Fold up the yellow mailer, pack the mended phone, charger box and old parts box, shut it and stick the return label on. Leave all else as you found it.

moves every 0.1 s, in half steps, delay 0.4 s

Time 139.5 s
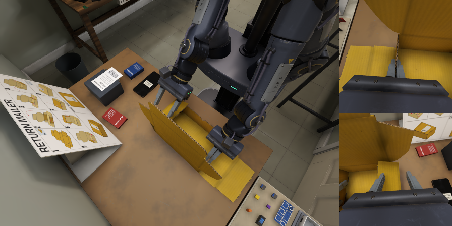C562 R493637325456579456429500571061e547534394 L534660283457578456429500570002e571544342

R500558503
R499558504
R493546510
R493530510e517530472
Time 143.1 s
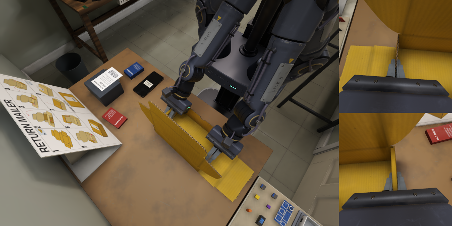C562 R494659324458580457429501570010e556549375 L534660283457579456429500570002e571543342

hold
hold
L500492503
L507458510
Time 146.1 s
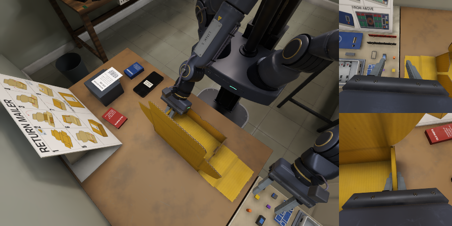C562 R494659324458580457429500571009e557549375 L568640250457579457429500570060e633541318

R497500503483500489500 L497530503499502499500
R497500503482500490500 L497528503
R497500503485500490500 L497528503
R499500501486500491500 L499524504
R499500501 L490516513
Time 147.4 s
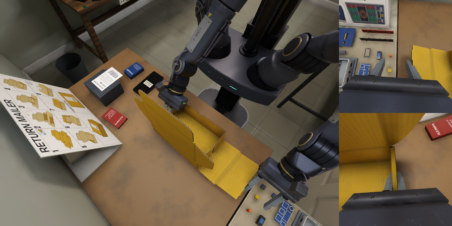C562 R493659325464579450430512570009e554548375 L565648253457579456429501571059e625541315

L470460529
L480470522
hold
hold
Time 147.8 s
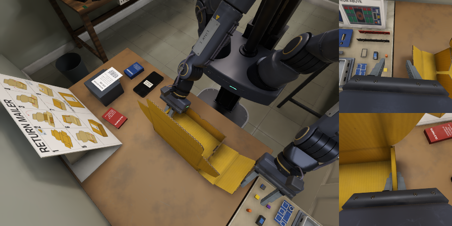C562 R494659324458580458429500571009e556549375 L561646256457579456430501571059e622538319

L499498501
L494496506
L481486518
L466476536
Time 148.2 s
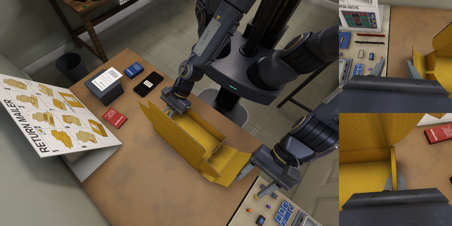C562 R494659324458580458429500571009e556549375 L558641260457579456430501571059e621536322

L451470551
L443470559
L443476559
L447484555
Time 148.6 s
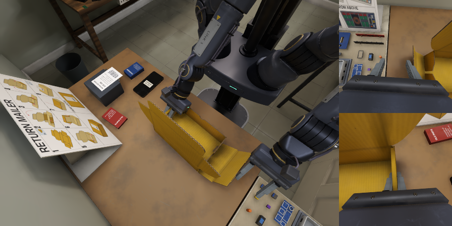C562 R494659324458580458429500571009e556549375 L556639262457579457430500571059e618534326

L450494552
L451502551
L459514543
L464524538
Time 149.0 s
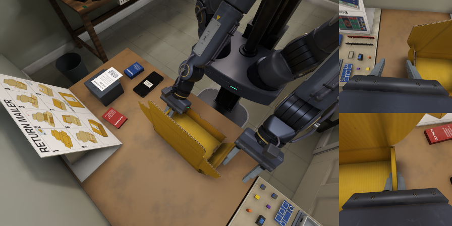C562 R494659324458580458429500570009e556549375 L545634273457579456430501571060e608530336

L470536532
L476544527
L486550517
L493554510
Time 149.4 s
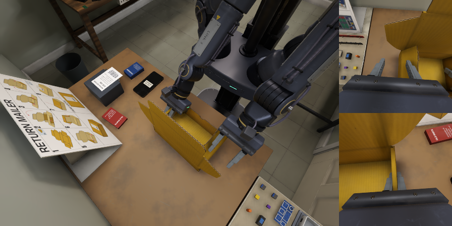C562 R494659324458580457429500570009e556549375 L536636282457579456429501571059e597530344

L500556503
L504556499
L510550496
L511544492500500500500
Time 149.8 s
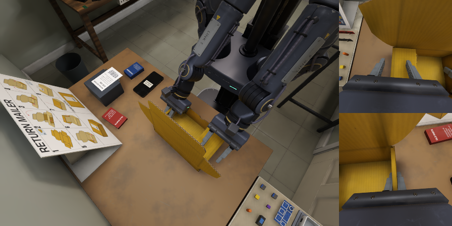C562 R494659324458580458429500570009e556549375 L532645286457579456429501571060e585534345

L510530493
L507516496500500500460
L506506497500500500460
L506502497499500499460
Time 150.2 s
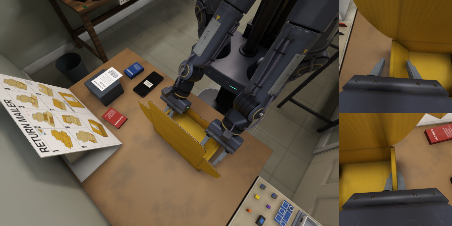C562 R494659324458580457429500570009e556549375 L532655286456579456430500571060e577540340

hold
L504498496500500500460
L506500494500500500472
hold
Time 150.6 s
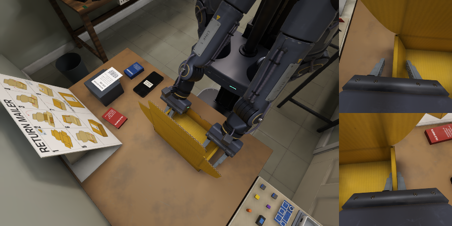C562 R494659324458580457429500570009e556549375 L533659285456579457430500571056e576541339

L504498496
L503498497496500499491
L499500501496500499495
L497500503497502500495
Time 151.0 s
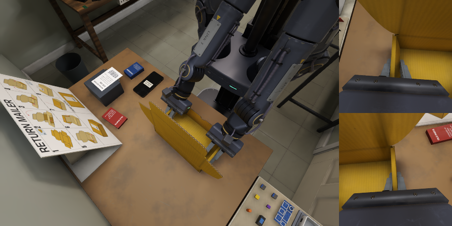C562 R495659323459580457429500570009e556549375 L534658285456579458430499572022e578541337

L497500503499502501495
R497504500496500504500 L499498504500502500495
L499498504500502500495
hold
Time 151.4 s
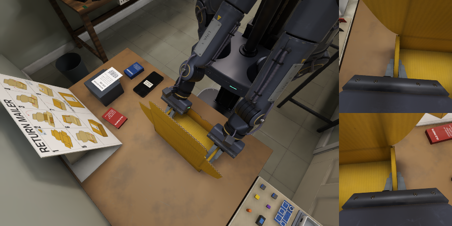C562 R495659324458580457429500570009e556549375 L534658284457579457429500571010e577541339

hold
hold
hold
hold
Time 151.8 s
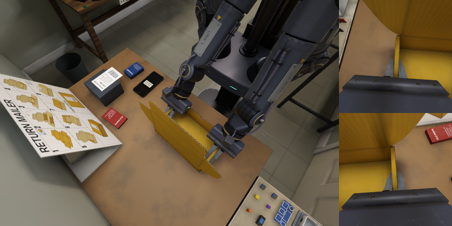C562 R495659324458580457429500570009e557549375 L534658284457579456429500571009e576541339

hold
L500506503500502500508
L500514503
L500520503
L500524503
L500528503500502500508
L501532501
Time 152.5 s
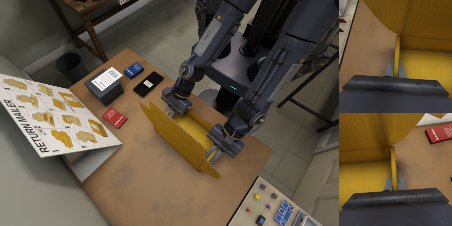C562 R494659324458580458429500571009e557549375 L534658284457579456429500571010e576541338

hold
hold
hold
hold
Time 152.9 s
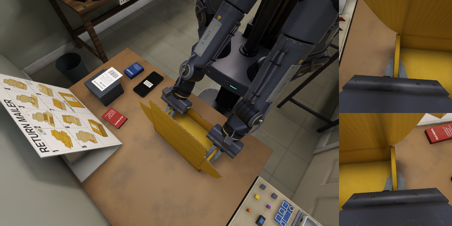C562 R495659324458580457429500571009e557549375 L534659284458580457429500571010e576542337

hold
R497506497 L500522500494502506490
L499512501
L500502503494502506522
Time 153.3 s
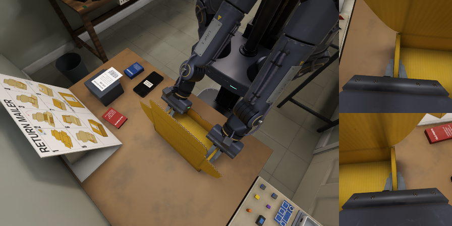C562 R495659324458580458429500571009e557549375 L534660284459581458429500571010e577542337

L500500503
hold
hold
hold
L501502501496500504500
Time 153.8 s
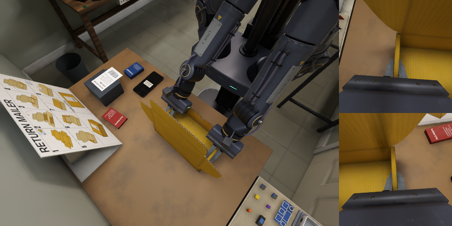C562 R495659324458580457429500571009e557549375 L535660284459581458429500571009e577541337

L503496503
L507462510
L511422511497502503497
L514398503496506504500
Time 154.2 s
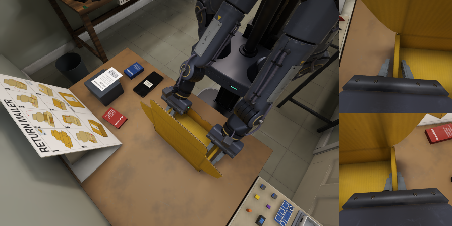C562 R495659324458580457429500570009e557549375 L534659284457580458430500571032e577541337

L516406490496512504500
L514436477496516507500
L512462469496518507490
L509478463496518507500
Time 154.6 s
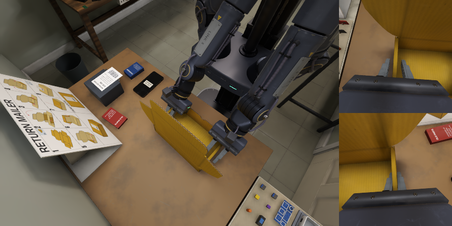C562 R494659324458580457429500570009e557549375 L536649286456579457430500572032e589533342

L507480468496518507492
L509482472496514507500
L506484475496512507500
L504488479497512506500
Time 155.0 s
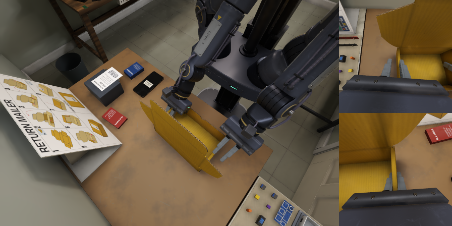C562 R494659324458580457429500570009e557549375 L539637280448575460439500579019e609532333

L506488477497514506500
L506486475497514506489
L503484472496514507500
L500480466496516507500
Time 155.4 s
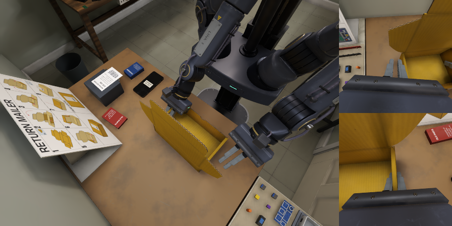C562 R494659324458580457429500570009e557549375 L540634274441572464447499585011e622536323

L499478462494518508500e573564448
L482480459496516507500e541560451
L447486457497512506500e488546450
L431490473499508504500
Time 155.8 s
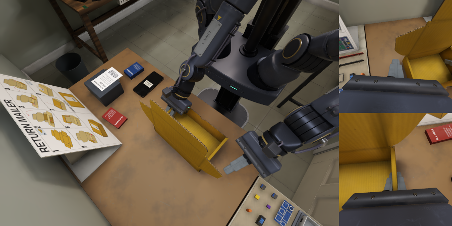C562 R494659324458580457429500570009e557549375 L541631268434568468456500590000e638545313

L452496500
L486498525
L505498537
L511498540
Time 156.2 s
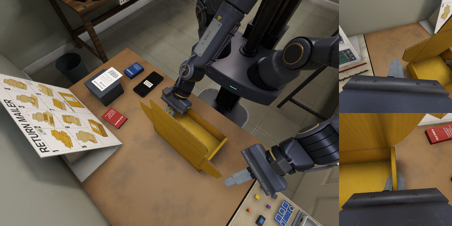C562 R494659324458580457429500570009e557549375 L534628259429565474466500594000e639555303

L511500545
L508502551
L504502555
L500502554
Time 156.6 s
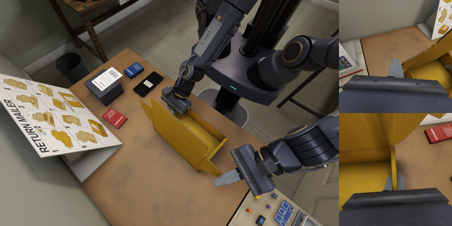C562 R494659324458580458430501571009e557549375 L532627263428564474466500594000e638551306

L494500551
L490498544500504500500
L487492532500514500500
L486490520501524499520
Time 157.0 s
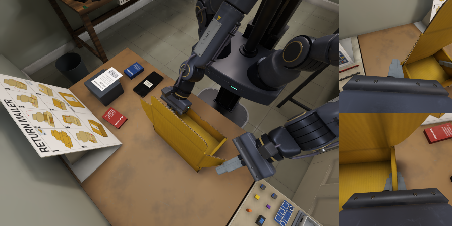C562 R494659324458580458430501572009e557549375 L534627272428564474466500594000e636546312

L487486504500532500500
L487486496500538500535
L489488491499540501500
L489490491500540503533
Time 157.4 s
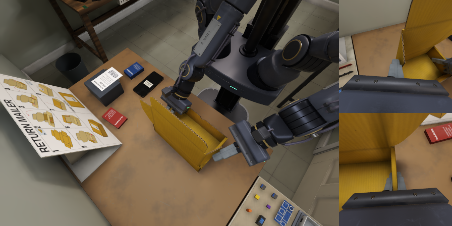C562 R494659324458580457429502571009e556549375 L532627279427565478472500596000e638547311

L486492494501538501500
L484494496500538500511
L483494500500540500500e478572457
L483494503500540500504e468566462
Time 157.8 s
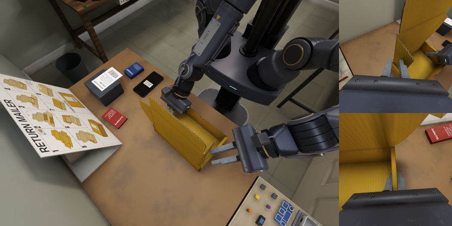C562 R494659324459580456429502570009e556549375 L530625278424565498498501600034e647567297

L483496506500538500500
L483498508500538500500
L484498513500540500500
L484498515500540500500
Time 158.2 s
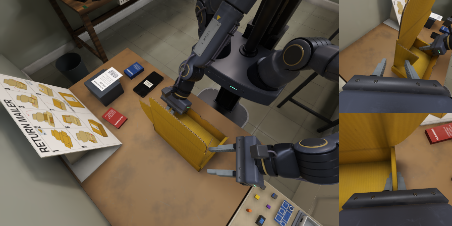C562 R494659324459580457429501570009e556549375 L527624276426565520526500597055e644582289

L483500517501538499500
L480500517501534499500
L476502518500528500500
L476500518499518499489
